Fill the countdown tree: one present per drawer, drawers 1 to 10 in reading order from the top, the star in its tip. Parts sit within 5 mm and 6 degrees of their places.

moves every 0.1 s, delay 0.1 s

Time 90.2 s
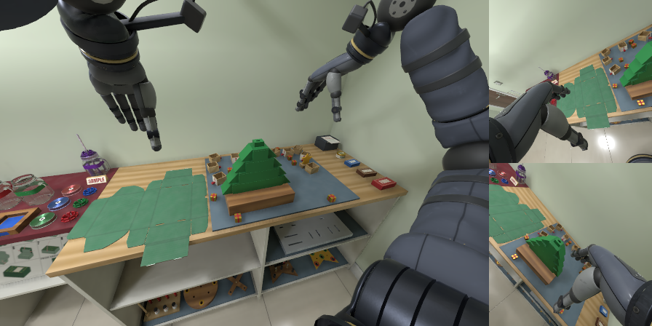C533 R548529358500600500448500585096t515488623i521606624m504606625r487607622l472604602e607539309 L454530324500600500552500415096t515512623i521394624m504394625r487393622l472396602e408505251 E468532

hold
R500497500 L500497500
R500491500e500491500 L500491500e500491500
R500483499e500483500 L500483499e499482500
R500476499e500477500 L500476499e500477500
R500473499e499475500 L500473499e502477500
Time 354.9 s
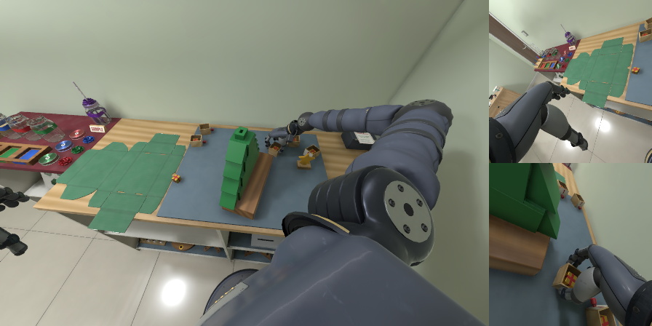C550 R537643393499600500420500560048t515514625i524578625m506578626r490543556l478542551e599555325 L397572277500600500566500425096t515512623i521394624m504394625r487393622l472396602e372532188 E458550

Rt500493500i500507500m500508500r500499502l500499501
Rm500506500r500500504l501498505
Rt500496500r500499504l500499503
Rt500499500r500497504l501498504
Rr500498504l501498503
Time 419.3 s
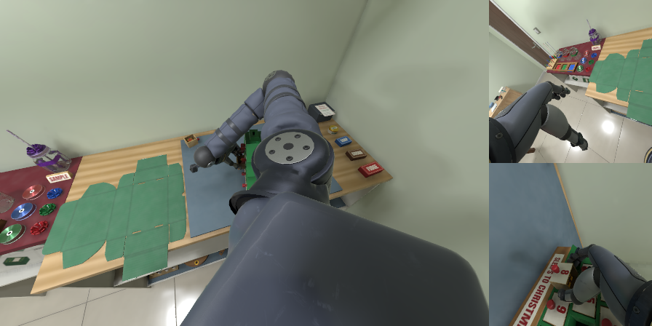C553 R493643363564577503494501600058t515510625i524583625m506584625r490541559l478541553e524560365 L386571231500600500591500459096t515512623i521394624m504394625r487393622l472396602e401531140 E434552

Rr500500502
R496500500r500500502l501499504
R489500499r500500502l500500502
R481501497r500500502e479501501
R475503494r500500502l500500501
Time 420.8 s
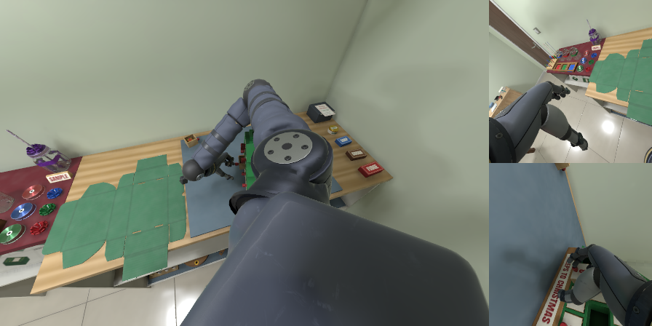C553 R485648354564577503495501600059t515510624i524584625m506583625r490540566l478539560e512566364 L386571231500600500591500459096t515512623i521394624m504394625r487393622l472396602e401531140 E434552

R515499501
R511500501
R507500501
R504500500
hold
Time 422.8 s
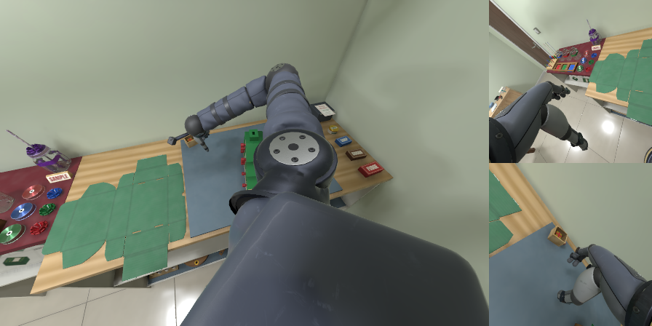C553 R447639392514599507451501587062t515508624i524585625m507585625r490540566l478539560e526555365 L386570231500600500591500459096t515512623i521394624m504394625r487393622l472396602e401531140 E434552

R465504552495490511500e478502502
R467511548496493508500
R468515543497495506500
R476516531
R484511519500499502500
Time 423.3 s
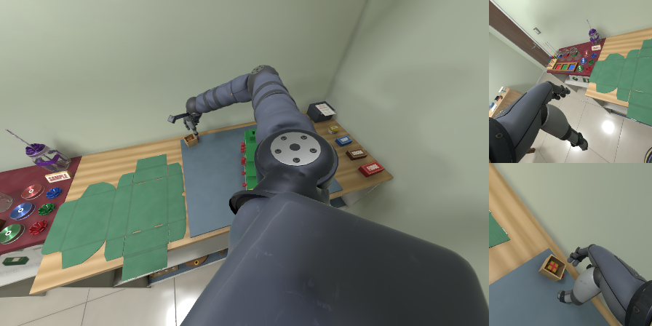C553 R431643414501600500440500580062t515508624i524585625m507585625r490540566l478539560e513557365 L386570231500600500591500459096t515512623i521394624m504394625r487393622l472396602e401531140 E434552

R493506509
hold
hold
R500500500
hold
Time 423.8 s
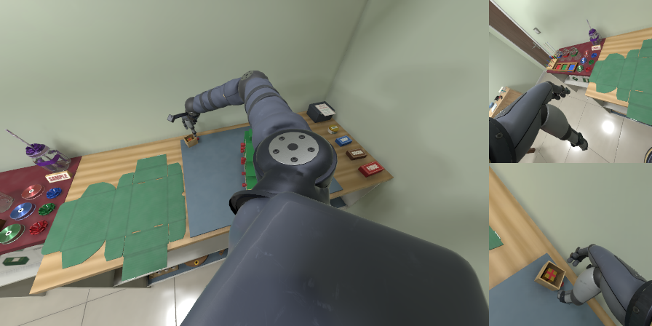C553 R429646418500600500440500580062t515508624i524585625m507585625r490540566l478539560e506560364 L386570231500600500591500459096t515512623i521394624m504394625r487393622l472396602e401531140 E434552

hold
hold
hold
R500505499
R499511499
R498518500
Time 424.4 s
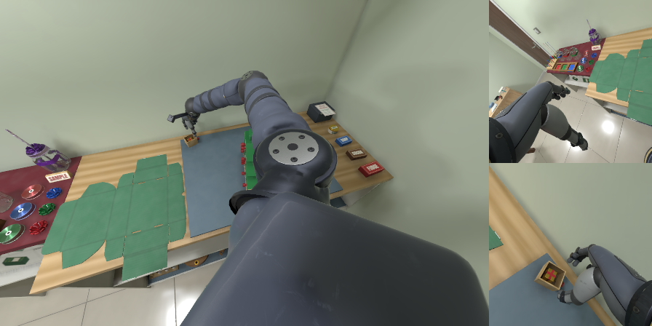C553 R428647418500600500440499580062t515508624i524585625m507585625r490540566l478539560e505562364 L386570231500600500591500459096t515512623i521394624m504394625r487393622l472396602e401531140 E434552

R498523500499499500500
R498522499
R499517499
R500511500
R500506500
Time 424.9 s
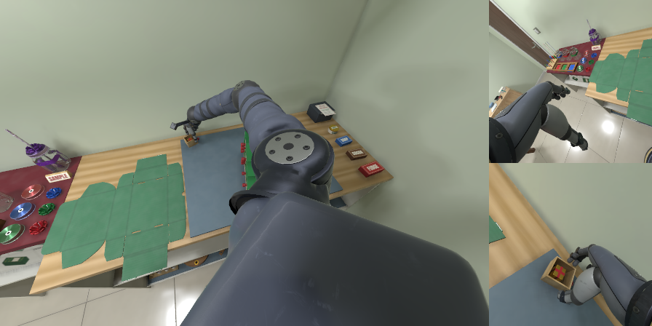C553 R428657417500600499439500579062t515508624i524585625m507585625r490540566l478539560e501567362 L386570231500600500591500459096t515512623i521394624m504394625r487393622l472396602e401531140 E434552

hold
R500500500
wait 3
Rt500508500i500491500m500492500
Rt500512500i500488500m500488500
Rt500511500i500489500m500489500
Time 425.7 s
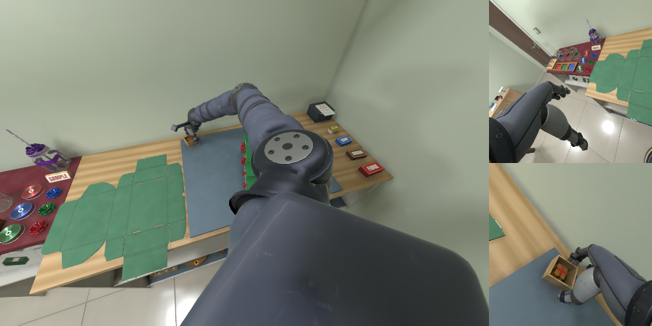C553 R428658417500600500439500579055t515512625i524581625m506581625r490540566l478539560e501568362 L386570231500600500591500459096t515512623i521394624m504394625r487393622l472396602e401531140 E434552

Rt500506499i499498499m500497499l501500499
Rt501517497i499494499m500495498r500500497l501500497
Rt502529493i498489498m499489496
R500498500t502528493i499486498m499487496r500500497
R500494499t502529493i499483497m499484496r500500497l501500497
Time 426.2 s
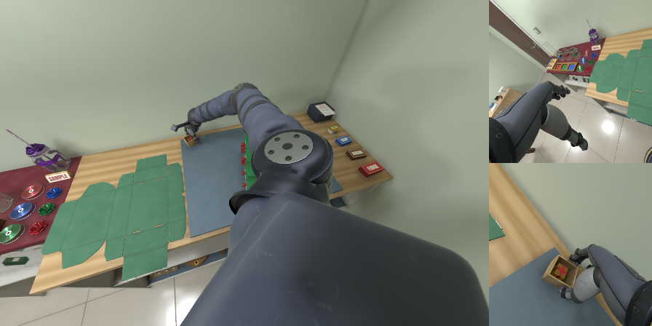C553 R428658417500600500439500579045t515518624i523577625m506577625r490540563l479539557e501568362 L386570231500600500591500459096t515512623i521394624m504394625r487393622l472396602e401531140 E434552

R501487497500497500500
R502479494500492501500t502529492r500500497
R504474489500486502500i499485497m500486496r500501497l500500498e524483506
R505473483500480503500t502528493i499486497m500487496l500500498e527482506
R506475480499477503500t502526494r500501497l500501498
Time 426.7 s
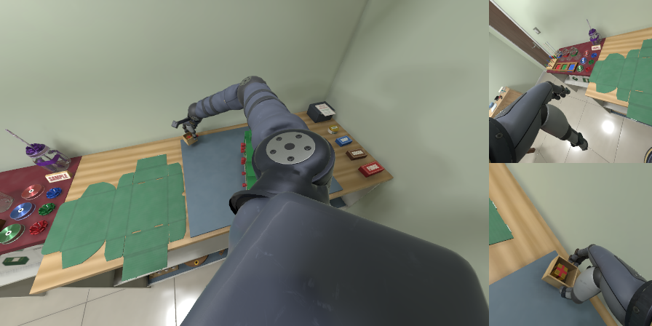C553 R429649414498600500428499569044t515517624i524576625m506576625r490540559l479539554e511561365 L386570231500600500591500459096t515512623i521394624m504394625r487393622l472396602e401531140 E434552

R506477479499476503500t502525494i498487498m499488497
R504479479499475502500t502524494r500501498l500501499
R505481478499475501500t502524495i499488498l500501499
R505482476499473500500t502523495m500489497r500501499
R505483474499471500500r499501499l500501499
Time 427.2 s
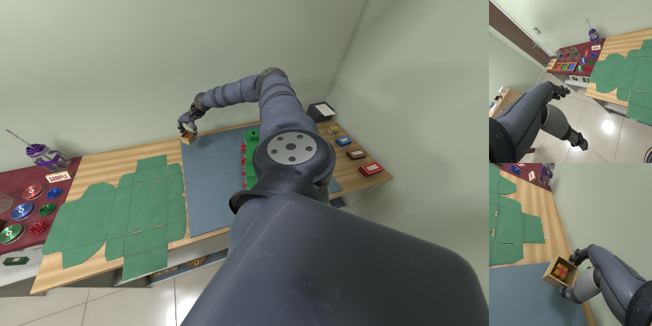C553 R431638402495600497405496530044t515517624i524576625m506576625r490542557l478541552e522559365 L386570231500600500591500459096t515512623i521394624m504394625r487393622l472396602e401531140 E434552

R505485472499469500500r499502499
R506488471500467500500
R507492469500466500500
R507495468499466500500e495500500
R507499467499465499500
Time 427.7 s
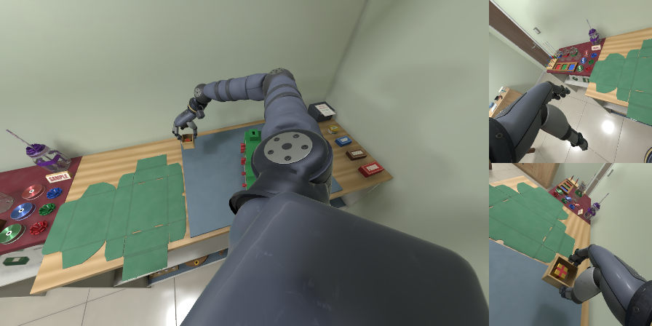C553 R434631388497600495403496477044t515517624i524576625m506576625r490543556l478542551e524559365 L386570231500600500591500459096t515512623i521394624m504394625r487393622l472396602e401531140 E434552

R506502468499465499500
R507507468499465499500
R506511467499465500500
R507515468500465500500
R507518468500465500500e478507498
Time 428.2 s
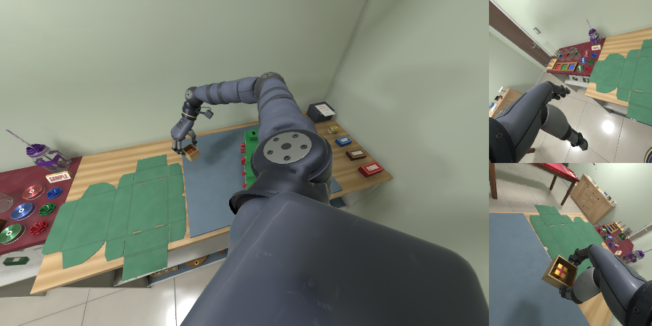C553 R438634369501600494442496418044t515517624i524576625m506576625r490543556l478542551e515563365 L386570231500600500591500459096t515512623i521394624m504394625r487393622l472396602e401531140 E434552

R507522469500465499500
R506525469500466500500
R506529470501467501500
R506530472501468501500
R506527477501473501500
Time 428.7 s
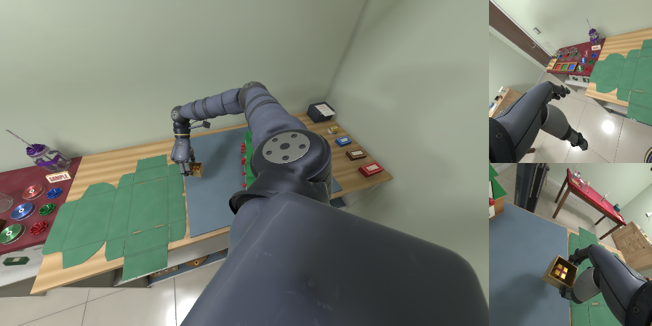C553 R441648352503600497503497400044t515517624i524576625m506576625r490543556l478542551e503570362 L386570231500600500591500459096t515512623i521394624m504394625r487393622l472396602e401531140 E434552

R505520484501481502500e487506496
R503512490501489502500
R501505496501495501500
R500501499500499500500
hold
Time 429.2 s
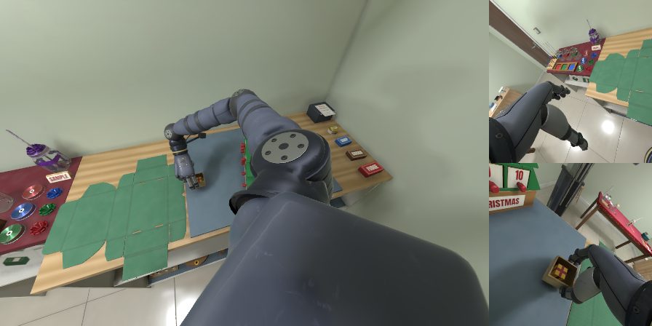C553 R443656346502600499529499404044t515517624i524576625m506576625r490543556l478542551e499572361 L386571231500600500591500459096t515512623i521394624m504394625r487393622l472396602e401531140 E434552

hold
R500502500
R501504500501500500500
R501506500
R501507500501500499500
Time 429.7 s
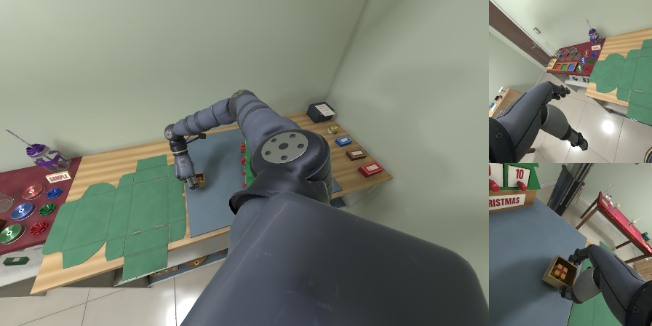C553 R443657346502600500529499404044t515517624i524576625m506576625r490543556l478542551e499572361 L386571231500600500591500459096t515512623i521394624m504394625r487393622l472396602e401531140 E434552

R501506500
R500503500
R500501500
hold
hold
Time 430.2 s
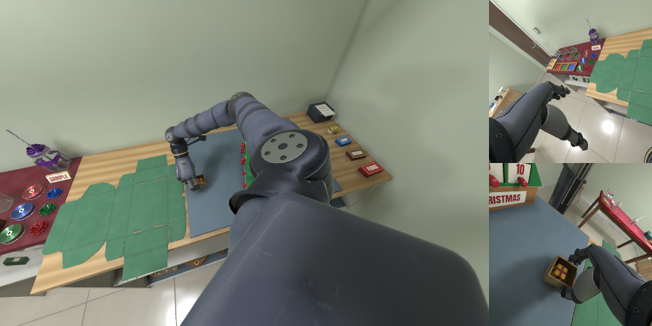C553 R443659346503600500529500404044t515517624i524576625m506576625r490543556l478542551e498574360 L386571231500600500591500459096t515512623i521394624m504394625r487393622l472396602e401531140 E434552

Rt502518497i499491499m500491498
Rt501506499i500497499m500497499
Rt500499500i500501500m500501500
Rt500498500i500502500m500502500
Rt500497500i500503500m500503500
Rt500497500i500504500m500504500
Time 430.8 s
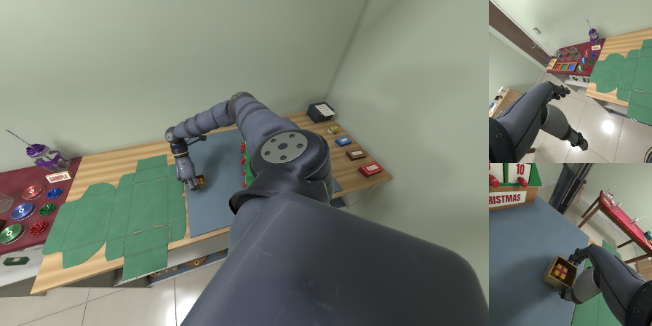C553 R443659346503600500529500404050t515514624i524579625m507579625r490543556l478542551e498574360 L386571231500600500591500459096t515512623i521394624m504394625r487393622l472396602e401531140 E434552

Rt500493500i500507500m500507500r500498504l500498504
Rr500499503l500499503
Rt500497500r500498507l501498506
Rr500499504l501500503
Rr500500504l500500503
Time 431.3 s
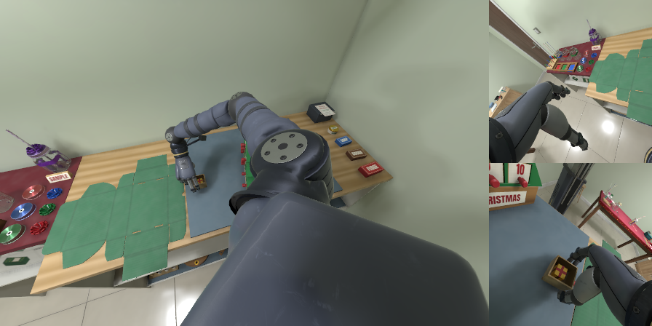C553 R443659346503600500529500404062t515508624i524585625m507585625r490541562l478540556e498574360 L386571231500600500591500459096t515512623i521394624m504394625r487393622l472396602e401531140 E434552

R500496500r500500502l500500502
R500492500r500500502
R499486500501500498500r500500502
R498481499502500494500r500500502l501500501
R494481498504500488500
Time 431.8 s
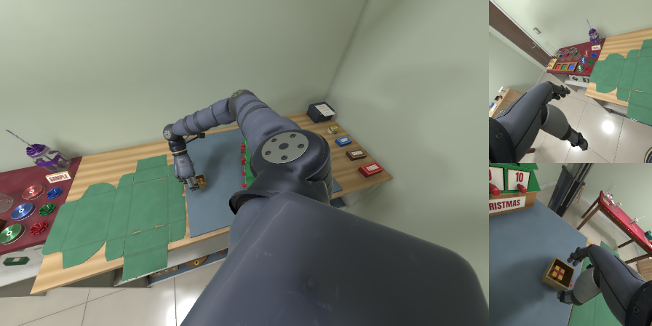C553 R443655346505600501528500404062t515508624i524585625m507585625r490541565l478540558e499572361 L386571231500600500591500459096t515512623i521394624m504394625r487393622l472396602e401531140 E434552

R491483497506500481500r500499501
R489488496507500477500l500500501
R489493496508500476500
R491497497507500481500
R495498498504500487500
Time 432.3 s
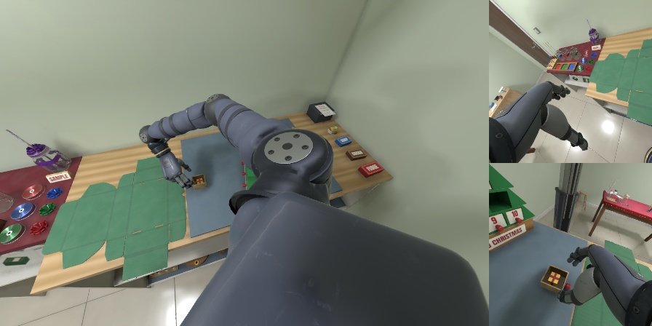C553 R439647345543589513528500404062t515508624i524585625m507585625r490540566l478539560e478573352 L386571231500600500591500459096t515512623i521394624m504394625r487393622l472396602e401531140 E434552

R499499500502500494500
hold
hold
hold
hold
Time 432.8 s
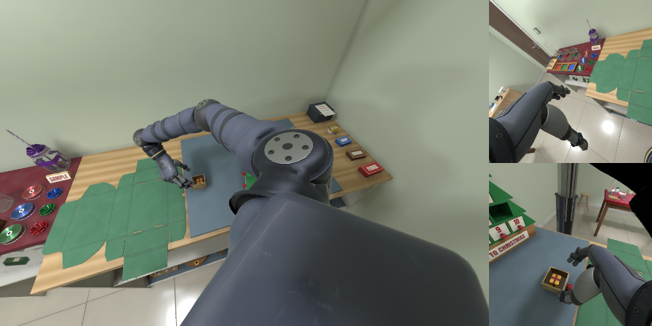C553 R439647345548587514528500404062t515508624i524585625m507585625r490540566l478539560e474574350 L386570231500600500591500459096t515512623i521394624m504394625r487393622l472396602e401531140 E434552

hold
hold
hold
R501505500e497499499
R503511500
R504518501
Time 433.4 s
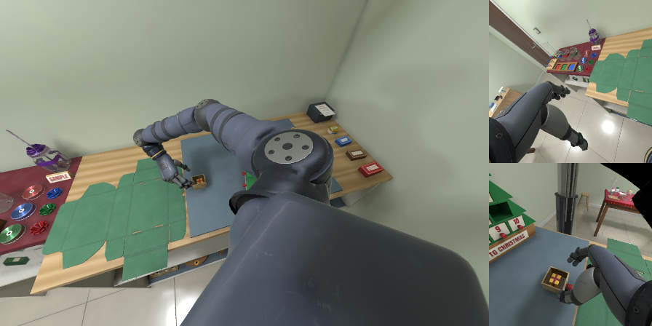C553 R439648345548587514529500404062t515508624i524585625m507585625r490540566l478539560e474574350 L386570231500600500591500459096t515512623i521394624m504394625r487393622l472396602e401531140 E434552

R505522502
R505521502
R504517501500500500500
R503511500
R501505500
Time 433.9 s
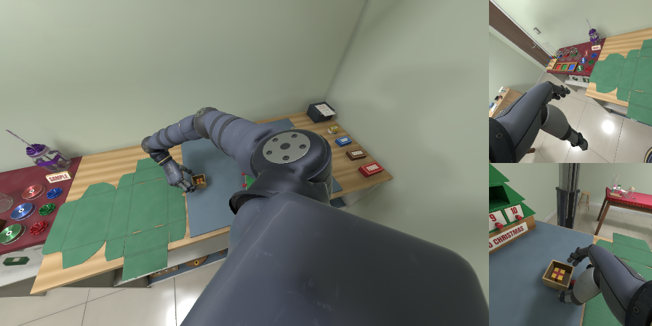C553 R442658346548587514528500404062t515508624i524585625m507585625r490540566l478539560e473579347 L386570231500600500591500459096t515512623i521394624m504394625r487393622l472396602e401531140 E434552

R500502500
hold
hold
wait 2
Rt500509500i500491500m500492500
Rt500512500i500488500m500488500
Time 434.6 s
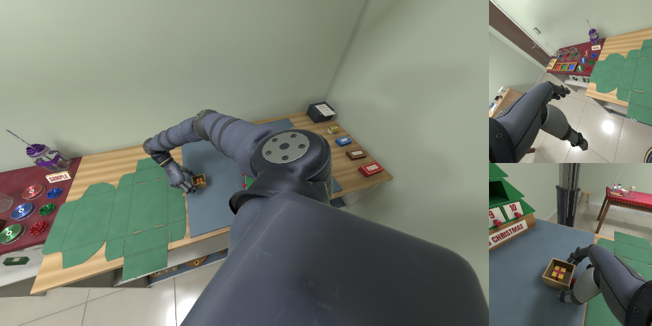C553 R442659346548587514528500404059t515510624i524584625m507584625r490540566l478539560e473580347 L386570231500600500591500459096t515512623i521394624m504394625r487393622l472396602e401531140 E434552

Rt500502500i500496500m500495500
Rt500507499i499497499m500497499r500500499l501500499
Rt501519497i499493499m499494498r500500497l501500497
Rt502530493i498487498m499487496
R501498500i499486498r500500497
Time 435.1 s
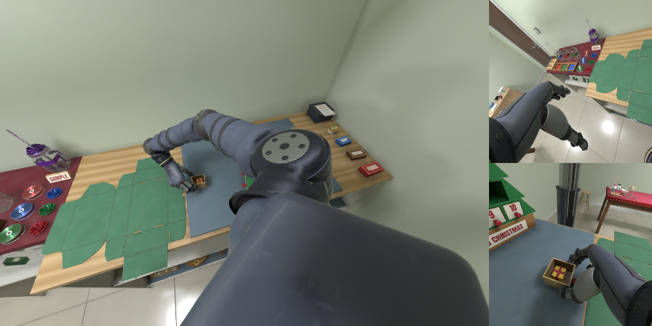C553 R442659346548587514528500404045t515518624i524578625m506578625r490540564l479540557e473580347 L386570231500600500591500459096t515512623i521394624m504394625r487393622l472396602e401531140 E434552

R501495500t503529492i499483497m500484496r500500497l500500498
R502489503499501499500l501500498
R507481507499501497500r500500497l501501498
R514477515498503495500t502529492i498484497r500500497l500501498
R523475525496505492500
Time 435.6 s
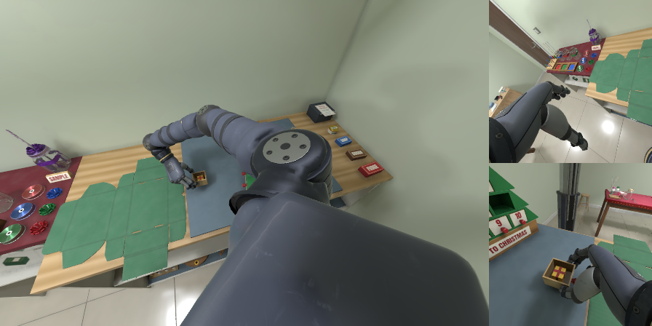C553 R445652349552585512526497404044t515518624i524577625m507577625r490540560l479540554e476576350 L386570231500600500591500459096t515512623i521394624m504394625r487393622l472396602e401531140 E434552

R531479533496507491500t502527493i498486497m499486496r500501497l500500498e512492511
R536485537496508492500t502526494i499486498l500501498
R540490538498508495500t502525494m499487497
R544495537500507498500i499487498r500501499l500501498
R547496533502507502500t502524495
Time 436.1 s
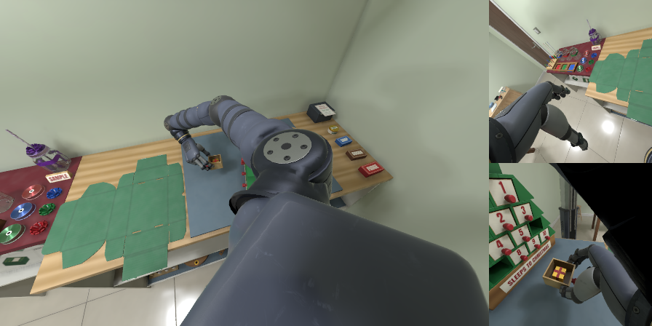C553 R466644367561579499512490401044t515518624i524577625m506577625r490541557l478542552e488573357 L386570231500600500591500459096t515512623i521394624m504394625r487393622l472396602e401531140 E434552

R547496528503506505500m500488497r500501499
R540495521504504506500t502523495r500501499e543483515
R528496513504503505500i499488498e531484510
R515497506r499501499e518491505
R505499502
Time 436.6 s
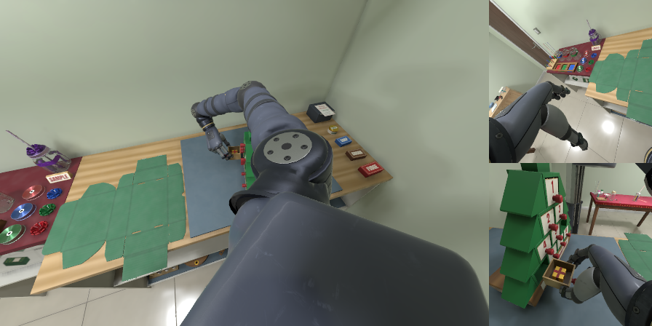C553 R483642377554584500505496400044t515517624i524577625m507577625r490542556l478542551e507566364 L386570231500600500591500459096t515512623i521394624m504394625r487393622l472396602e400531140 E434552

R500500501500500500500t502525495i499487498
hold
hold
hold
hold
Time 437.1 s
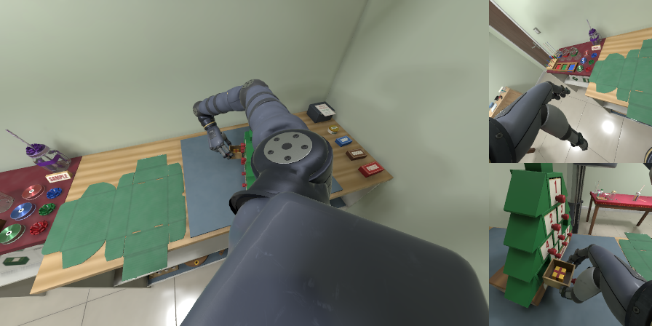C553 R484642378554584499505496400044t515517625i524577625m507577625r490543556l478542550e507566364 L386570231500600500591500459096t515512623i521394624m504394625r487393622l472396602e401531140 E434552

hold
hold
R501499499501500501500
R503499499502500502500
R505499499503501502500
R506499499503501502500
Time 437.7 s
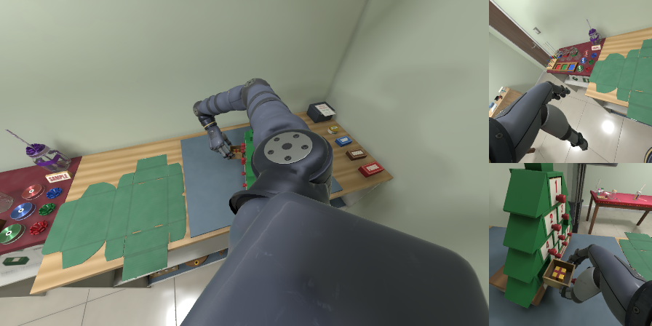C553 R484642377553585501505498400044t515517625i524577625m507577625r490543556l478542550e511565364 L386570231500600500591500459096t515512623i521394624m504394625r487393622l472396602e401531140 E434552

R506500499
R506500500
R506500500
R506500500
R506500500
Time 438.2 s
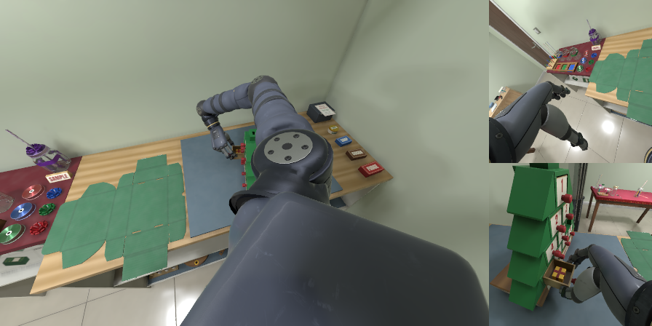C553 R488642377551586503504501400044t515517625i524577625m507577625r490543556l478542550e515564364 L386570231500600500591500459096t515512623i521394624m504394625r487393622l472396602e401531140 E434552

R506500500
R506500500
R506499500
R506499500
R506500501
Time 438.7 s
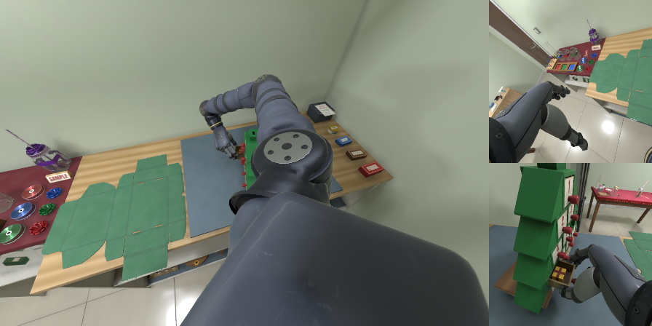C553 R491642377551586503504501400044t515517625i524576625m507577625r490543556l478542550e518563365 L386570231500600500591500459096t515512623i521394624m504394625r487393622l472396602e401531140 E434552

R505500501
R505500500
R504500500
hold
R501499500
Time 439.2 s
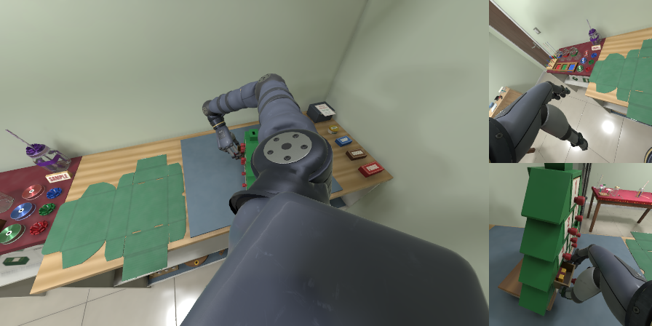C553 R493642377551586503504501400044t515517625i524577625m507577625r490543556l478542550e519563365 L386570231500600500591500459096t515512623i521394624m504394625r487393622l472396602e401531140 E434552

hold
hold
Rt501518496i499491498m499491498
Rt500506499i500497499m500497499
Rt500499500i500501500m500501500
Rt500498500i500502500m500502500
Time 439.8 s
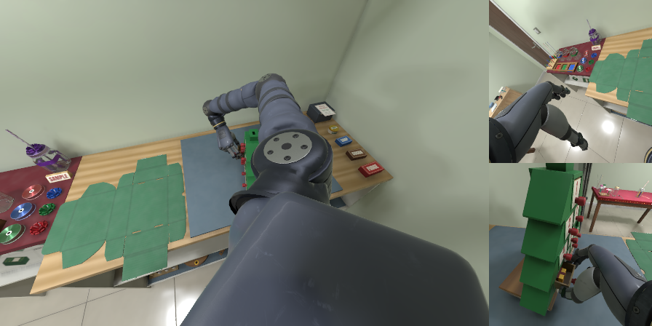C553 R494642378551586503504501400045t515517624i524577625m506577625r490543556l478542550e519563365 L386570231500600500591500459096t515512623i521394624m504394625r487393622l472396602e401531140 E434552

Rt500497500i500503500m500503500
Rt500497500i500504500m500504500
Rt500495500i500505500m500505500r500499504l500498504
Ri500503500m500503500l500499503
Rt500498500r500498507l501498506
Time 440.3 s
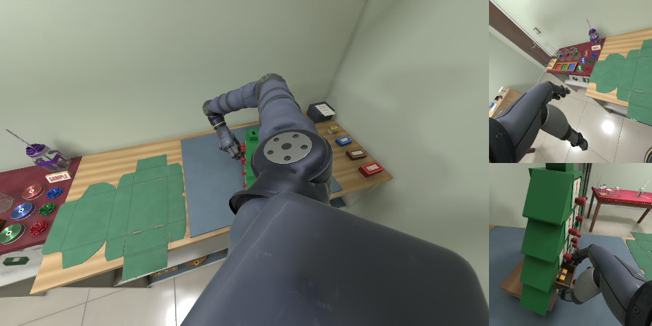C553 R493642378551586503504501400055t515512625i524582625m506582625r490542556l478541551e519563365 L386570231500600500591500459096t515512623i521394624m504394625r487393622l472396602e401531140 E434552

Rr500499503l501499503
R499500500
R495500499r500500502l500500502
R489500499l500500503
R480501500l500500502
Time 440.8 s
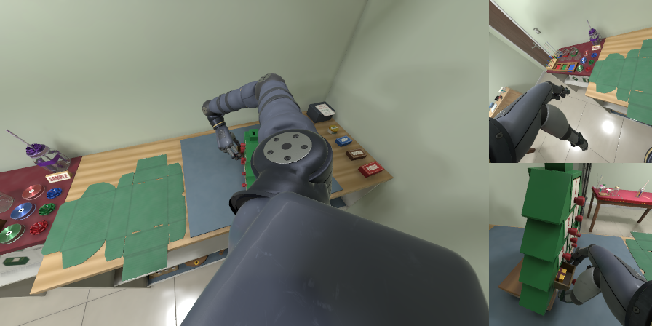C553 R492642377551586503504500400058t514510625i524583625m506583625r490541563l478539557e517563365 L386570231500600500591500459096t515512623i521394624m504394625r487393622l472396602e401531140 E434552

R473503503r500500502l501500502
R474507509
R480511514500499501500r500500502
R490513516
R498512516500500501500
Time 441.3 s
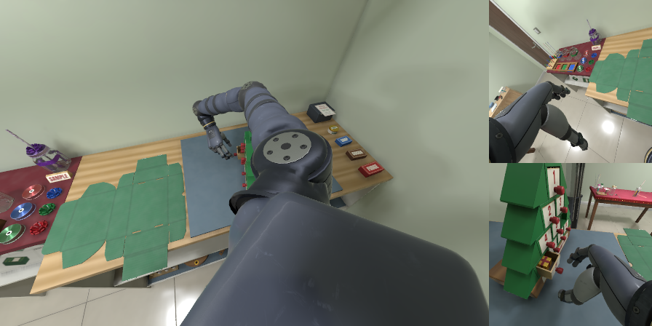C553 R480646382551586502505500400058t514510625i524583625m506583625r490541566l479539560e502570362 L386570231500600500591500459096t515512623i521394624m504394625r487393622l472396602e401531140 E434552

R504507512500500501500
R507502506
R509498502
R510496501
R512496501
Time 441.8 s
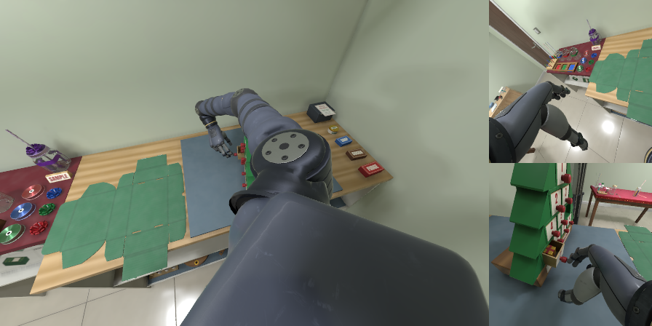C553 R483648386550587502505500400058t515510625i524583625m506583625r490541566l479539560e501571361 L386570231500600500591500459096t515512623i521394624m504394625r487393622l472396602e401531140 E434552

R514498501e512492504
R513500500
R511500500
R507500500
R504499501
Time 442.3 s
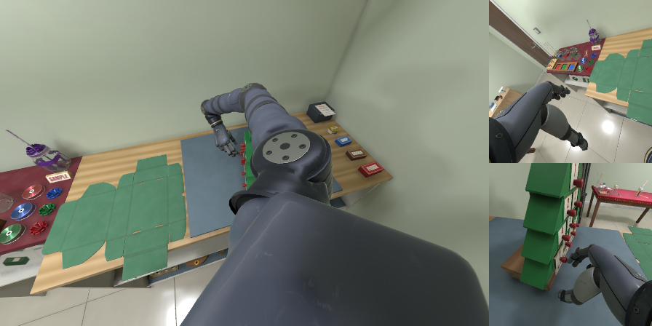C553 R489648386550587503505500400058t515510625i524583625m506583625r490541566l479539560e507568363 L386570231500600500591500459096t515512623i521394624m504394625r487393622l472396602e401531140 E434552

R501500500
hold
hold
hold
R497499500t500498500i500502500m500502500
R492497500
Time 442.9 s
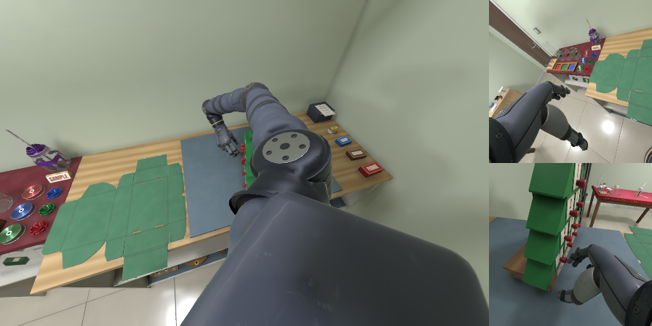C553 R489647387550587502505500400059t515510625i524583625m506584625r490541566l479539560e508568363 L386570231500600500591500459096t515512623i521394624m504394625r487393622l472396602e401531140 E434552

R486490501500504501500i500502500
R482481504500510503500
R484468508500517506500
R490457512501524508500
R502449515502529509500
